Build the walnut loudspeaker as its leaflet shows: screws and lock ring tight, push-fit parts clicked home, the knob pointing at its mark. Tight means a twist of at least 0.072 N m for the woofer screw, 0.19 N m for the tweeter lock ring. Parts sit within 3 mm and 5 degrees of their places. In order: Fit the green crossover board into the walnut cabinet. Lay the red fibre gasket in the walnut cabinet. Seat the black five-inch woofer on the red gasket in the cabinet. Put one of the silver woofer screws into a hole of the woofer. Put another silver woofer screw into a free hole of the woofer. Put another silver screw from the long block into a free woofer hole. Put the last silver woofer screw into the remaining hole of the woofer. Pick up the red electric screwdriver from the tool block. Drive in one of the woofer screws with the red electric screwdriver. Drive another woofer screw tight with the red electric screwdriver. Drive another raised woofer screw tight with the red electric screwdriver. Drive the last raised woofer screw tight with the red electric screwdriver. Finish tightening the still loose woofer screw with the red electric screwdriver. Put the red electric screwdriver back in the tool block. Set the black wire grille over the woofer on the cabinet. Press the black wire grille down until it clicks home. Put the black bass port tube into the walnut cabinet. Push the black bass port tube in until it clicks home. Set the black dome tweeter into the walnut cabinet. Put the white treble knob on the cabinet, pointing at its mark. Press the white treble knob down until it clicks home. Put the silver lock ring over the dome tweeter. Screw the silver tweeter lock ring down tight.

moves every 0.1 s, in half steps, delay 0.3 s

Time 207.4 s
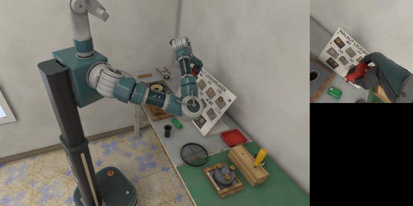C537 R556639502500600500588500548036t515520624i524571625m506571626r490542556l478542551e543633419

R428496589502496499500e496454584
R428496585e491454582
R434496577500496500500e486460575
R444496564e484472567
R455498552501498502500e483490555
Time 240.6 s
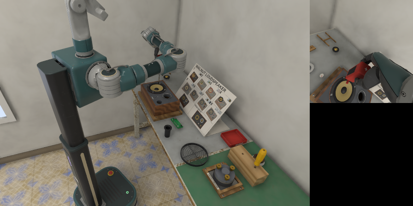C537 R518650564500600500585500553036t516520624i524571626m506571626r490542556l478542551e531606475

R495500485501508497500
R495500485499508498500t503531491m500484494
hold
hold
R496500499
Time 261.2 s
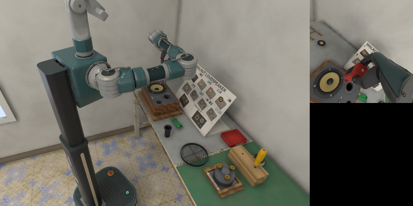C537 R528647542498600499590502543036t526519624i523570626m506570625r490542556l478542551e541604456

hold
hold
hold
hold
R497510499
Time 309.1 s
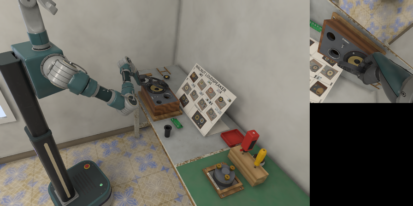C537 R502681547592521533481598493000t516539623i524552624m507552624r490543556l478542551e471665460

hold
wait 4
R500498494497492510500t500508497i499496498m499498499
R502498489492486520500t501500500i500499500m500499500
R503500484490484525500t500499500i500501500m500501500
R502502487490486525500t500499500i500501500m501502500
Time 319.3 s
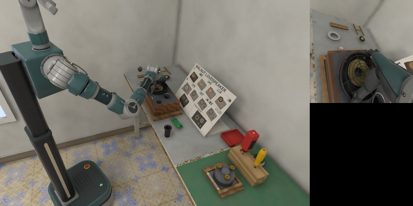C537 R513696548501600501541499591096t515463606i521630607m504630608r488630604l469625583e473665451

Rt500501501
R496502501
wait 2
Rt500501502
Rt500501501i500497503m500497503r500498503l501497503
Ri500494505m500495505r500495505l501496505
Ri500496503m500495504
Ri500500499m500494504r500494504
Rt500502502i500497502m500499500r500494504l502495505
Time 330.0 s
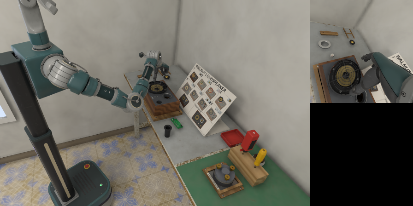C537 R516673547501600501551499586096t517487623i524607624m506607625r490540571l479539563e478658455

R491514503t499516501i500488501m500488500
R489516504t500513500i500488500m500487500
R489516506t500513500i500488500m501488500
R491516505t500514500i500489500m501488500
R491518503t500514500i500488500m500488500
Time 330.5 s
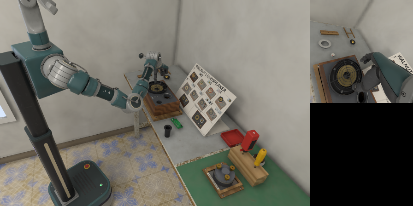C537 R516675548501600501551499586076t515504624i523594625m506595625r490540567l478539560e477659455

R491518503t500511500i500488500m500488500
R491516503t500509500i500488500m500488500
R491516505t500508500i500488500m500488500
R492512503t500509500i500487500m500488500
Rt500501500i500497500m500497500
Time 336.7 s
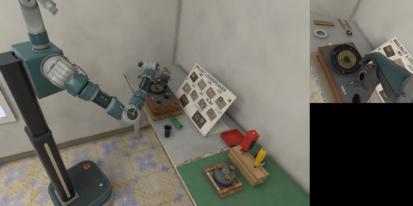C537 R517682528501600501561499579056t515512625i524582626m506582626r490540566l479539559e475664436

R514500391498516501500
R515498393498516501500
R515500393498516501500
R514502391499516503500
R512510392498514501500
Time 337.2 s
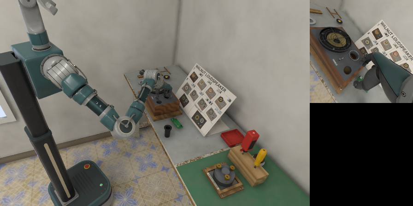C537 R521682500501600501571499570058t515510625i524583626m506583626r490540566l479539559e471661411

R514518395500516500500
R512530409500516500500
R509540425498516501500
R506542445498514501500
R503536461498510501500
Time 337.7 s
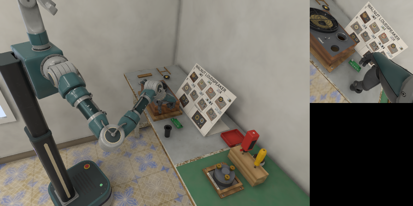C537 R525684473500600500580499560058t515510625i524583626m506583626r490540566l479539559e463652389

R500522477
hold
hold
hold
hold
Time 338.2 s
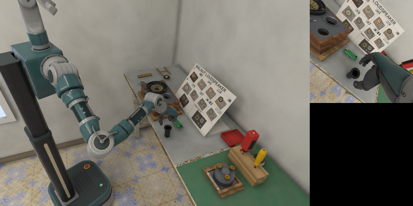C537 R527692460500600500586500552058t515510625i524583626m506583626r490540566l479539559e454654383

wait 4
R503514503
R508530504
R510540503
R508538504
R503534503
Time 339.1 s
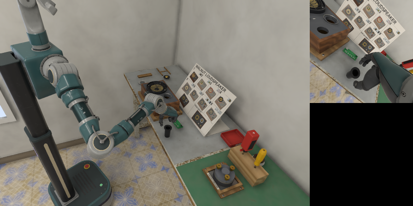C537 R527694460500600500585500552058t515510625i524583626m506583626r490540566l479539559e455654383

R499530503
R497518499
hold
hold
hold
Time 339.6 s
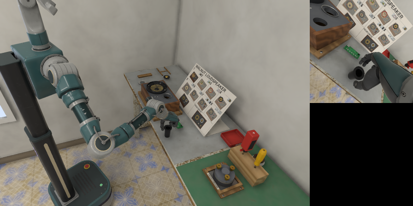C537 R529703460500600500585501552058t515510625i524583626m506583626r490540566l479539559e454658385

Rt500503500i500498500m500497500
Rt500505500i500496500m500495500
Rm500495500
Rt500504500i500495500m500494500
Rt500504500i500494500m500494500
Rt500504500i500494500m500494500
Rt500504500i500493500m500494500
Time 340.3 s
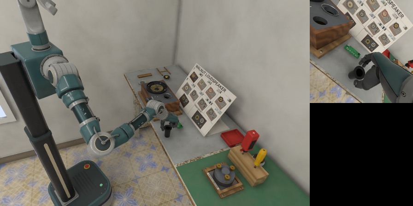C537 R529704460500600500585500552050t515514625i524580626m506579626r490540566l479539559e454658386

Rt500499500i500493500m500499500
Rt500503499i499497499m500498499
Rt500509499i499497499m500497499r500501498l500500498
Rt501511499m500496499r500500497
Rt501509499m500497499l501500497
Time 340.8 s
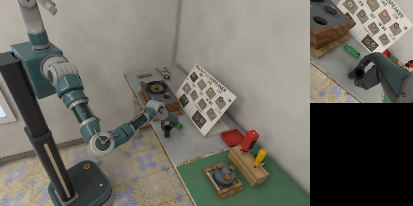C537 R529704460500600500585500552042t515516625i524572626m506572626r490540566l479539559e454658386

Ri500496499r500500497
Rm500496499r500500497l501501498
Rt500507499l500500498
Rr500501498l500500498
R498488501t500508499l500500498
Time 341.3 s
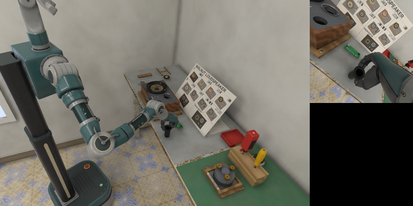C537 R529704460500600500585500552040t515517625i524573626m506572625r490540562l479539556e454658385

R498470501r499501498l500501498
R498448505r499501498
R494432508l500501499
R493416517
R493404522
R491400535
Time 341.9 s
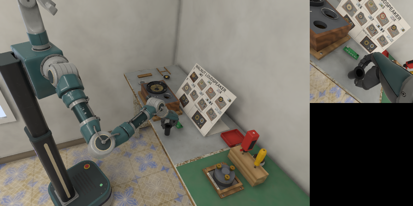C537 R529699461500600500585500552040t515517624i524572625m506572625r490541559l479540553e455656385

R484408550
R479428571
R475450590
R472472601
R470488606
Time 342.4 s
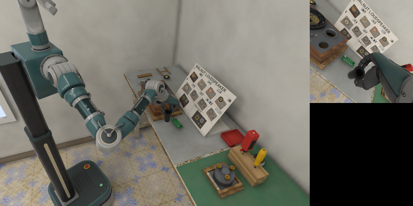C537 R528676468500600500586500552040t515517624i524572625m507572625r490541558l478541553e464648387

R470496606
R469498604
R470500595
R474506581
R482520555
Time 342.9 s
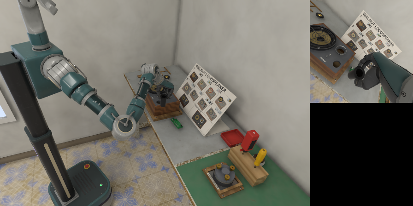C537 R521670492500600499586501551040t515517624i524572625m507572625r490541558l478541553e475652407

R489534527t502509499r500501499
R494534508
hold
R498504501
hold
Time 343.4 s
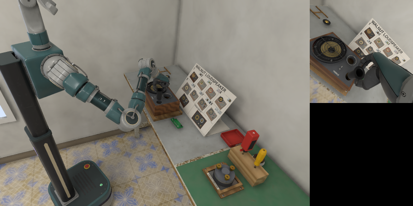C537 R517674510499600500586501551040t515517624i524572625m507572625r490542558l478541553e477659423

Rt500508499
hold
hold
hold
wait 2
R497504497
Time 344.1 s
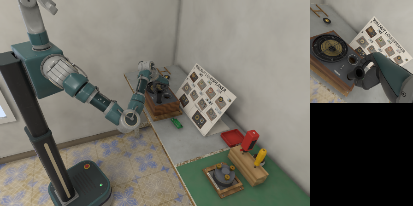C537 R517676510500600500586500552040t516517625i524572625m507572625r490542557l478541553e476660423

R498510494
hold
R497502499
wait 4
Rt499508499
hold
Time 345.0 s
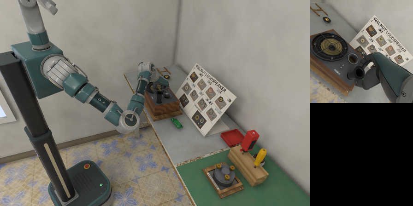C537 R517678509500600500586500552040t516517625i524572625m507572625r490542557l478541553e476660422

hold
R497504499
R497508499
R497512499
R496510499
hold
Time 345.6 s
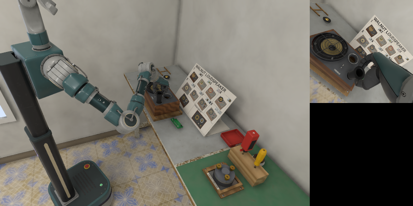C537 R517678509500600500586500552040t515517624i524572625m507572626r490542557l478541553e476660422

R496502501
hold
hold
R497498499
hold
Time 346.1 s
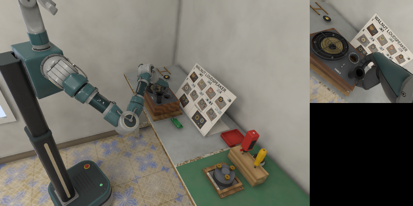C537 R517680509500600500586500552040t515517624i524572625m507572626r490542557l478541553e475661421

hold
hold
R496512501
R496526501
R496536501
R497536499
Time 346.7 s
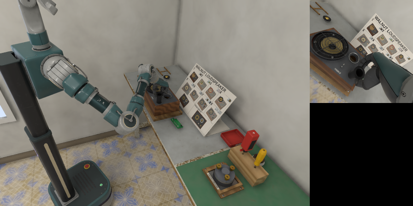C537 R517680509500600500586500552040t515517624i524572625m507572626r490542557l478541553e475661421

R496536499
R496534501t501508499
R496530501
R498522501
R497512499
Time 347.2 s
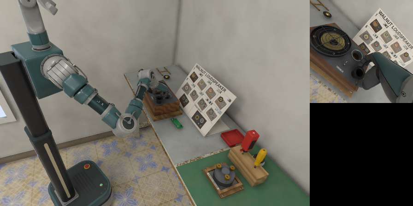C537 R517689509500600500586500552040t515517624i524572625m507572626r490542557l478541553e472663420

hold
hold
hold
hold
Rt501504500i500498500m500498500
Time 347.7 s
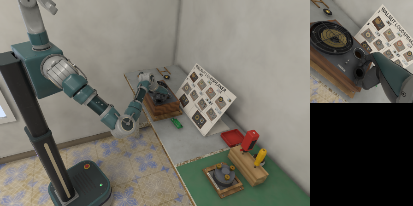C537 R517694509500600500586500552040t515517624i524572625m507572625r490542557l478541553e471665420

Rt499500500i500499500m500499500
Rt500499500i500501500m500501500
Rt500498500i500502500m500502500
Rt500498500i500503500m500503500
Rt500497500i500503500m500504500
Rt500494500i500510500m500511500r500499502l500500502
Rt500496500i499510500m500512500r500497504
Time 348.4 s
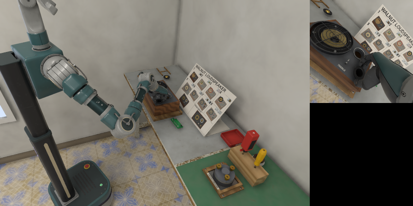C537 R517694509500600500586500552043t515515625i524574626m507573625r490542557l478541553e471665419

Rt500498500i499509500m500511500r500498507l500498505
Ri499502500
Ri500498500l501499504
Rr500500502
Rm499500500
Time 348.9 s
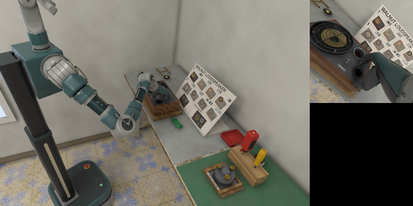C537 R517694509500600500586500552060t515510625i524585626m507585625r490540561l478540555e471665419

Rr500500501l500500501
Rm500499500
Rm500498500
Rm500497500
R496496501m500497500
R496486501m500497500
R496472501
R498464501
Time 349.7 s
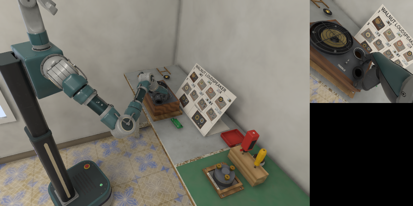C537 R517694509500600500586500552059t515510625i524583626m506585625r490540566l478539559e471665419

R499464503
R499476503
R496490501
hold
hold
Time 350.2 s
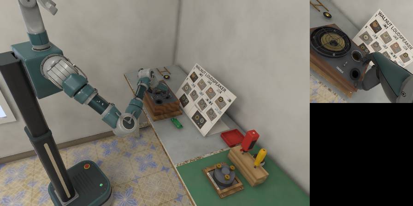C537 R517687510500600500586500552057t515510625i524583626m506583625r490540566l478539559e473663421

hold
Rt500505500i500495500m500495500
Rt500511500i500489500m500489500
Rt500511500i500488500m500488500
Rt500511500i500488500m500488500
Rt500505500i500494500m500495500
Rt500504500i500496500m500496500
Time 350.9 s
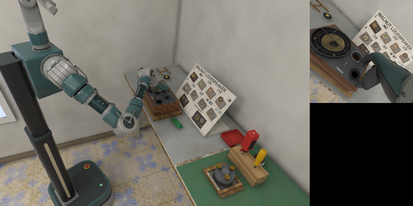C537 R517687510500600500586500552044t515517625i524576626m506575625r490540566l478539559e473663421

Rt500500499m501500500
Rt500505499i500496499m500497499r500500499l501500499
Rt500502500i500499500m500499500r500500501l501500500
Rt500503500i500498500m500499500r500501500
Rt500506499i499498500m500497500r500501498l500500498
Rt499500500i500501500m500501500r500501500l500500501
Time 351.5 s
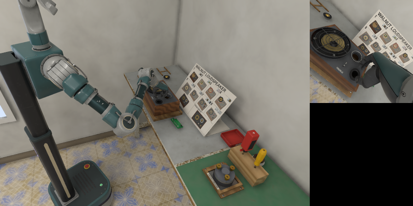C537 R517687510500600500586500552025t515526624i524565625m506566625r490540565l479539559e473663421

Rt500499500m500501500r500500501l500500501
hold
hold
hold
R496512499
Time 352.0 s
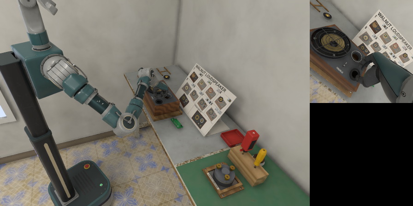C537 R517687510500600500586500552024t515528624i524566626m506566625r490541566l479539560e473663421

R495524498
R495528498
R495522498
R496518499
R498516501
R498514501
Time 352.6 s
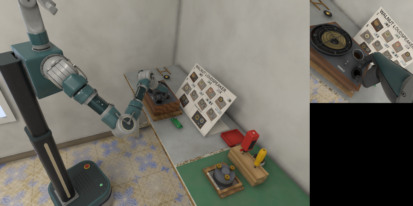C537 R516691509500600500586501552024t515527624i524566626m506566625r490541566l479539560e472664420

R497520499
R496526499t500501500
R496530499m500501501
Rt500502500
R495530498t500503500i500503501
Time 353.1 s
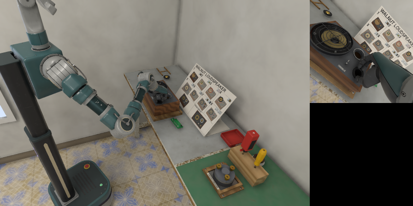C537 R517693510501600501586499552024t515526624i524565625m506566624r490541566l479539560e471665420

Rt500504500m500502502
Ri500504501m500503502
hold
Rt501504500i501504502m501503502
Rt501505500i501504502
R496518499i501505502
R496500499t500505499
R498480501t500504499m500503502
R501462502
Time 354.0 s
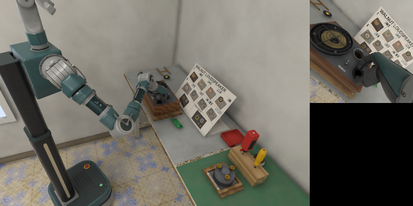C537 R517693509501600502586498552024t515526625i524565625m506566625r490541566l479539560e471666420

R499458503t500499500i500499500m500499500
R496474499t500497500i500497499m500498499
hold
Rm500499499
hold
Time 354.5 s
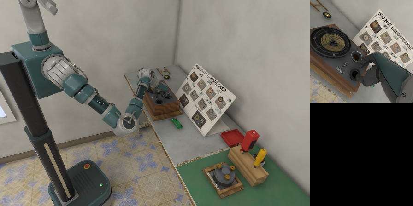C537 R517687510500600500586500552024t515530624i524569627m507568627r490541566l479539560e473664421

R496498501
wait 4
R492498518500496500500t500495500i499505500m500505500
R486498539500494500500t500489500i499511500m500511500
R481498560499490498500t500484500i500516500m500516500
R476500575499490498500t500482500i500517500m500517500
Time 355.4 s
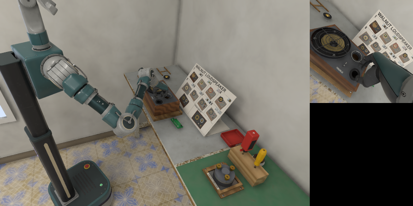C537 R517687510500600500586500552024t515527624i524567626m507567626r490541566l479539560e473663421

R471498587500490500500
R468500596500490500500
R468498601502488499500
R467498603502488499500
R466498601502490499500
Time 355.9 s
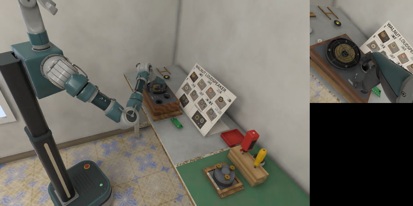C537 R512687527499600499581501558065t515507624i524587626m507587626r490541566l479539560e474666435

R465498599499490498500
R469498592499490498500
R474498581502488499500
R479498565502490499500
R483498548502492499500
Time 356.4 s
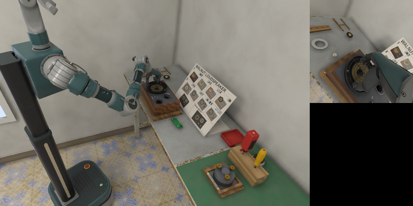C537 R504687553500600499575501566067t515505624i524588626m507588626r490541566l479539560e472665457

R489498527
hold
hold
hold
hold
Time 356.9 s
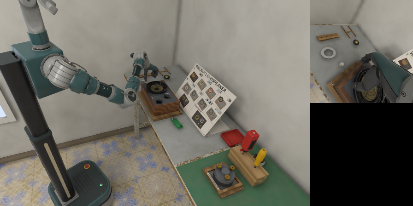C537 R501687566500600500571500571067t515505624i524588626m507588626r490541566l479539560e469663470

B502502499
B507507496
R496500501 B515514492
B523523488
B531530484
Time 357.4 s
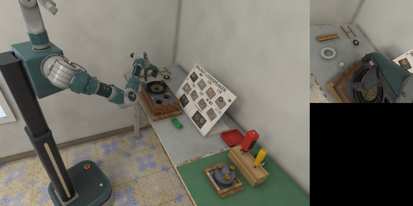C537 R501686566500600500571500571067t515505624i524588626m507588626r490541566l479539560e469663470

B537537480
B543541477
B547546475
B550548473
B551550472
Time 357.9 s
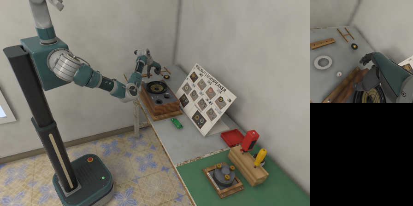C537 R507687579500600500574500567067t515505624i524588626m507588626r490541566l479539560e470663483

B552550472
R497498499 B551549472
B549547474
B545543476
B540539479
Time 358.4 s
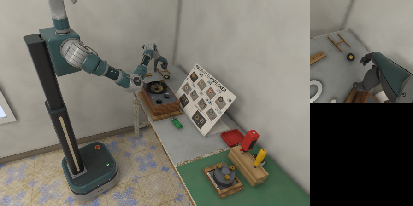C537 R520687601500600500580500559067t515505624i524588626m507588626r490541566l479539560e474663508

B534533481
B527527485
B519519489
B511511494
hold
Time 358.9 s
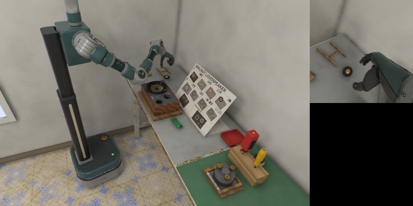C537 R532687618500600500585500553067t515505624i524588626m507588626r490541566l479539560e480663529

hold
hold
hold
hold
hold
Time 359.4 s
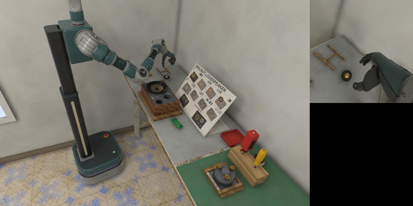C537 R535686620500600500586500552067t515505624i524588626m507588626r490541566l479539560e481663535

hold
hold
hold
hold
R497518503
R498538505
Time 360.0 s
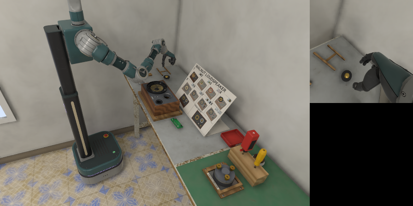C537 R535687620500600500586500552067t515505624i524588626m507588626r490541566l479539560e481663535

R499560509
R500568511
R499566509
R498550507
R497528503
hold
